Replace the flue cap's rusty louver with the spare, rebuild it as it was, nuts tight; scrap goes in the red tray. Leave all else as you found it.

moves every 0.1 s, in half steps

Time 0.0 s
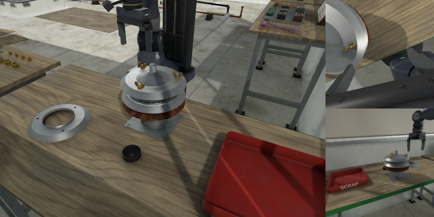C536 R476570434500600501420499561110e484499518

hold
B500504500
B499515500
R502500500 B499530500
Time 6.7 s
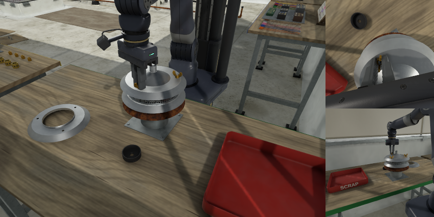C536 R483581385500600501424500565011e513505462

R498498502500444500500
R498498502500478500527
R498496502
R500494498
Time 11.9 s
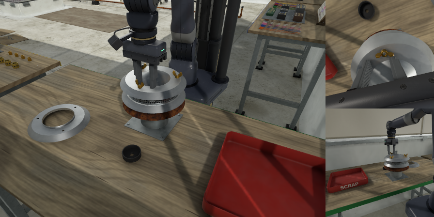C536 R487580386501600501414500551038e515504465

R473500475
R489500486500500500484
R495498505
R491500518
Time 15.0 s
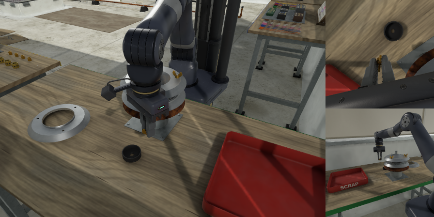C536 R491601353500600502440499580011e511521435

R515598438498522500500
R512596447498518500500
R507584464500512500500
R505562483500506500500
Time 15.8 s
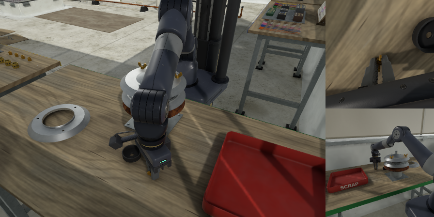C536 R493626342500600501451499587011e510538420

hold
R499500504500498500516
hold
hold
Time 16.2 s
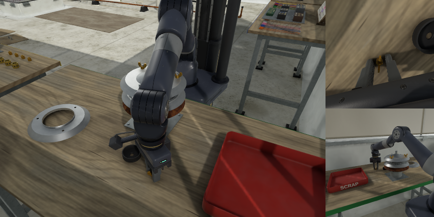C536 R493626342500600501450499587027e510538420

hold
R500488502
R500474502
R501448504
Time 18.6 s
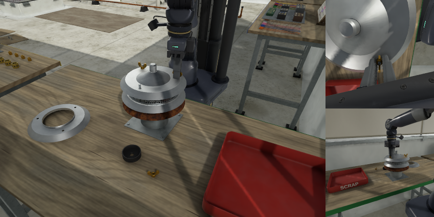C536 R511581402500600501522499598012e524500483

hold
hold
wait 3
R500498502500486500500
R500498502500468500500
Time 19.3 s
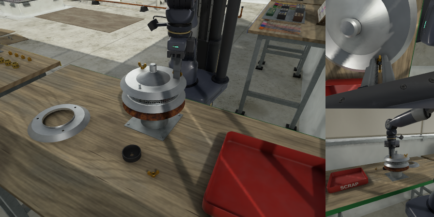C536 R511581402500600501518499598011e524500483

R500498502500440498500
R500498502500414498500
R500498502500400500500
R500498502500396500500
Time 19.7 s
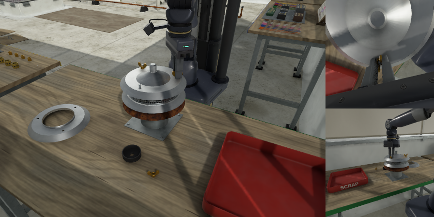C536 R511581402500600501463499593011e524500483

R500498502500398500500
R500498502502406500500
R500498502502440500500
R498498502500478500527
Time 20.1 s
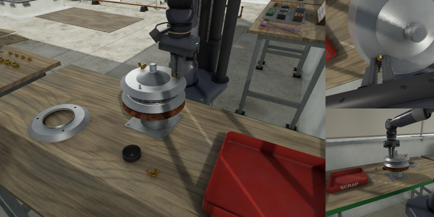C536 R511581402500600501415499553011e524500483

R498496502
R500494498
R502496477
R504498458
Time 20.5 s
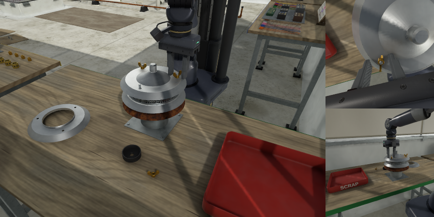C536 R511580400500600501415499552038e523500481

R517500458
R532498474
R542498496
R543500520
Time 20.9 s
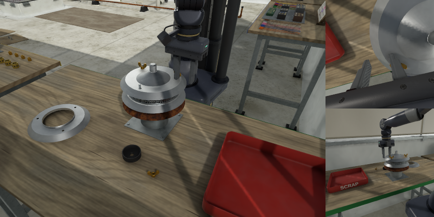C536 R517580394499600501415499552038e524501476

R530500539
R511498549
R486498543
R465500531
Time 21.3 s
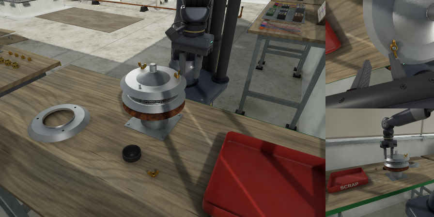C536 R520580403500600500414499552038e525500485

R456500506
R454498484
R469500463
R487500452
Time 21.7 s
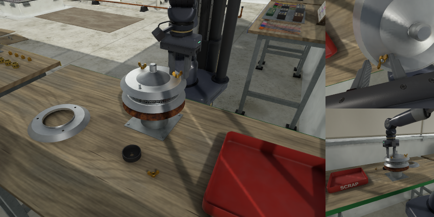C536 R512580400500600501415500552038e523500481

R513500459500500500500
R532498474
R542498496
R544500520
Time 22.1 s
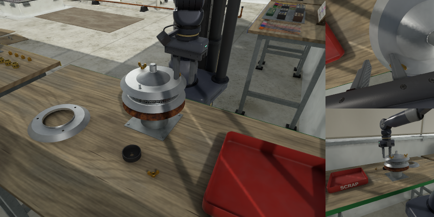C536 R517580394500600501415499552039e524501476

R530500541
R512498551
R486498545
R467498529
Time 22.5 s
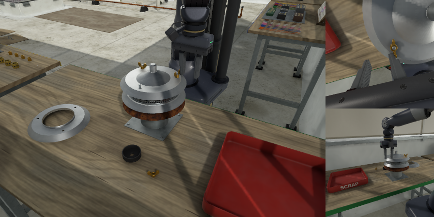C536 R520580403500600500415500552038e525500485

R456500506
R456500484
R469500463
R487498452
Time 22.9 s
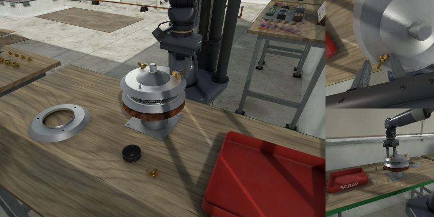C536 R512580400500600501415500552038e523500481

R510498457
R531498472
R542500498
R544500520
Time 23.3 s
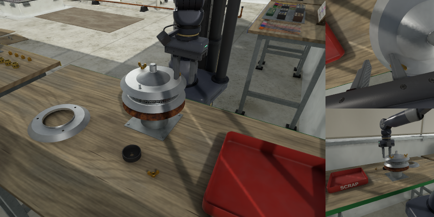C536 R517580394500600501415499552039e524501476

R530500539
R512498551
R486498545
R467498531
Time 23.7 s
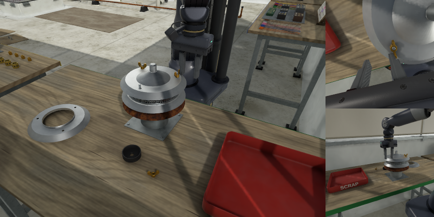C536 R520580403500600500415500552038e525500485

R456500506
R456500484
R469500463
R487498452
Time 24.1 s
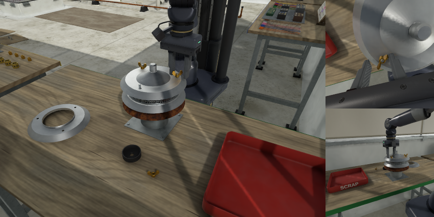C536 R512580401500600501415500552038e523500481

R512498457
R534498473
R542500498
R543500520
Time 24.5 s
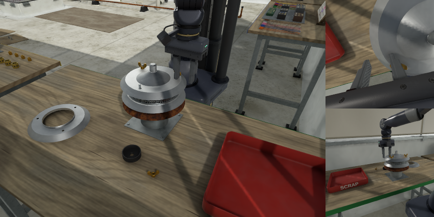C536 R517580395500600501415499552039e524501476

R530500539
R511498549
R486498543
R467498531
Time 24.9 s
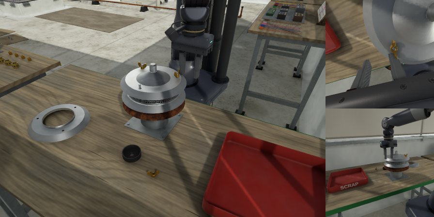C536 R520580403500600500415500552038e525500485

R458500504
R459500479
R474500472
R491500483500500500484
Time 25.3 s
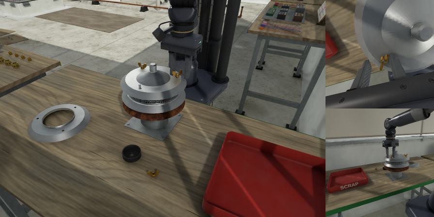C536 R513580400500600501415500552038e524500482

R493498503
R489500518
R493500518
hold
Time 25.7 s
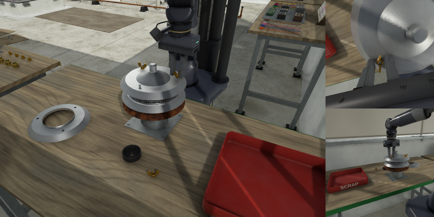C536 R511580402500600501415500552022e524500483

hold
R498500502500500500478
hold
hold
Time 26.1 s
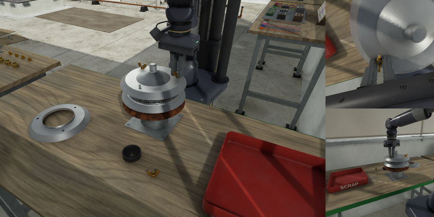C536 R511580402500600501415500552012e524500483

hold
R500498500
R498492500
R498488502
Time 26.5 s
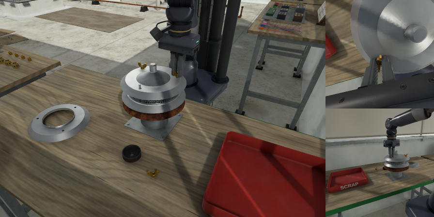C536 R511580402500600501415500552011e524500483

hold
hold
hold
hold
R500482500
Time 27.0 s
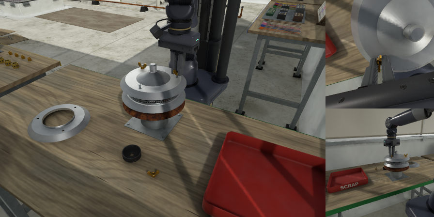C536 R511579402500600501415500552011e524500484

R500466498
R499452486500504500500
R498450468500510500500
R496474436500518500500
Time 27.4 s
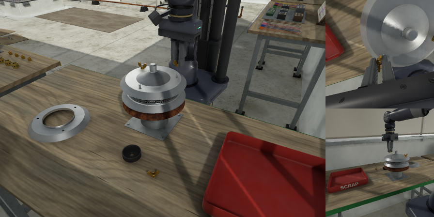C536 R511569397500600501417500556011e523500482

R495504407500524500500
R494534391500528500500
R494550393500528500500
R497560397498528500500
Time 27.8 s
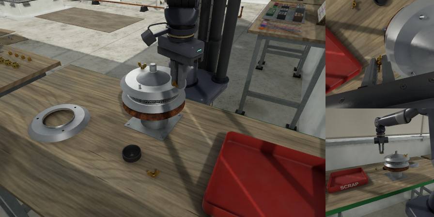C536 R510577374500600502431499572011e521506460

R496566401498526500500
R497574407498524500500
R496584413498524500500
R496594425498520500500
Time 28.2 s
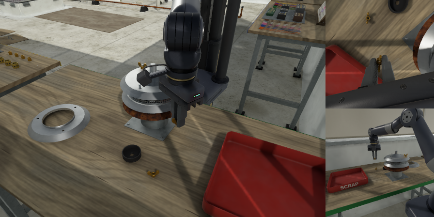C536 R509594355500600502445498583011e519517439

R497602440498516500500
R498606456498512500500
R498608470498508500500
R497592484
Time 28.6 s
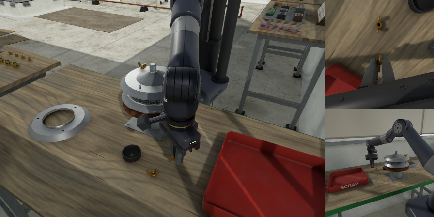C536 R509617346500600502451498587011e518529426

R499566496498502500500
R498544500
R500528502
R498514502
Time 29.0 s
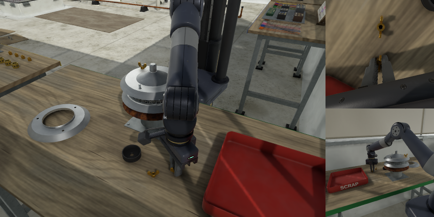C536 R509626345499600501452499588011e518533422

hold
hold
R500500502500500500516
hold
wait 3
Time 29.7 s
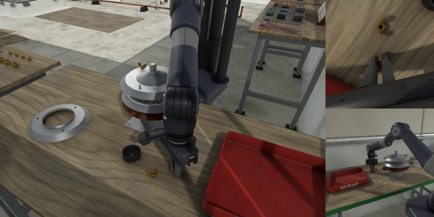C536 R509626345500600501452499588013e518533422

hold
hold
hold
R498488502
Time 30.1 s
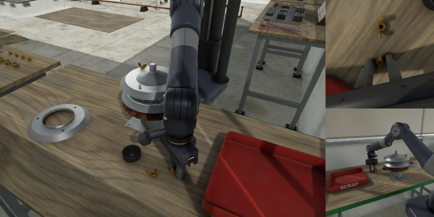C536 R509626345500600501452499588027e518533422

R498472502
R499444504
R498412509500502500500
R495388515500504500500
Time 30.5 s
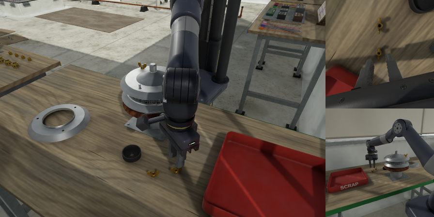C536 R509612346500600501453499588027e518529425

R491380528500506500500
R486380543500510500500
R479388561500516500500
R474400576500520500500
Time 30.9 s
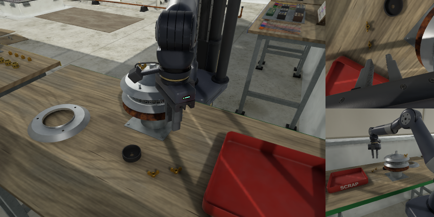C536 R505587356500600500461499592027e518519437

R468412589500524500500
R464430600502526500500
R461440609502528500500
R460452611502530500500
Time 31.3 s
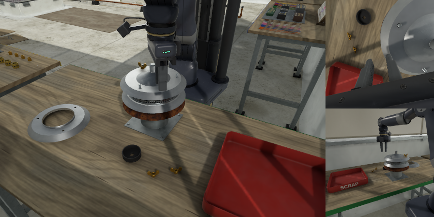C536 R497573377500600501480499598027e517507457

R457462616500532500500
R455470620500532500500
R455476620500532500500
R457492616502530500500
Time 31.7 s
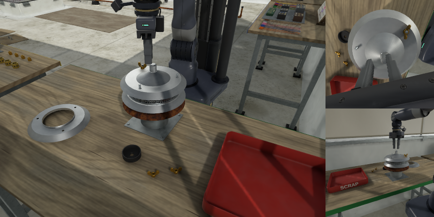C536 R488567402500600500504500600027e520501478

R458512612502530500500
R468536587502524500500
R481558550502514500500
R490564520
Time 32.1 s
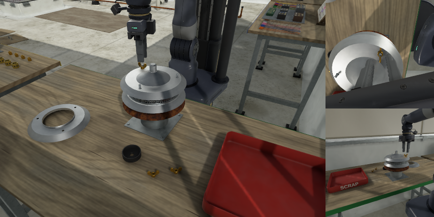C536 R483576418501600501519499598027e523499490

R495552507500502502500
R498530502500500502473
R500512500
hold
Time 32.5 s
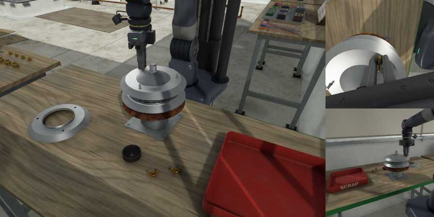C536 R482581418500600501519499598012e523500489

hold
hold
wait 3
R498498502500486500500
R500498502500468500500
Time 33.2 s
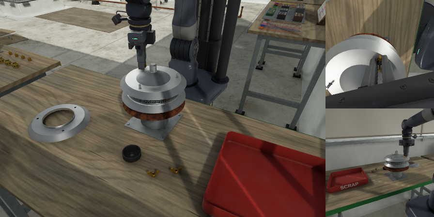C536 R482581418500600501515499599011e523500489

R500498502500440500500
R500498502500412500500
R500498502500400500500
R498500502500398498500
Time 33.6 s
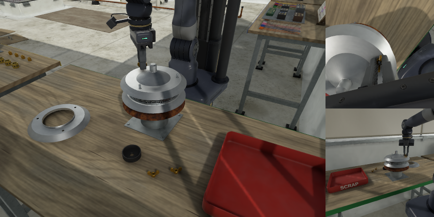C536 R482581418500600501460499592011e523500489

R498500502500400498500
R498500502500406500500
R498498502500440500500
R498498502500476500527
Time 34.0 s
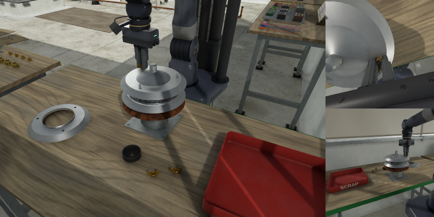C536 R482581418501600501414500551011e523500489

R498496502
R499494506
R499496525
R496498545
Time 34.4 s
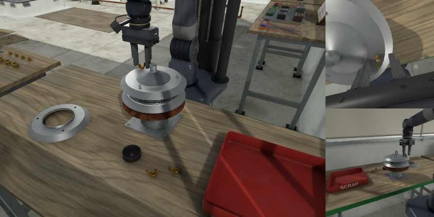C536 R482580421501600501413500550038e524499491

R482500544
R465500529
R454500505
R456500482
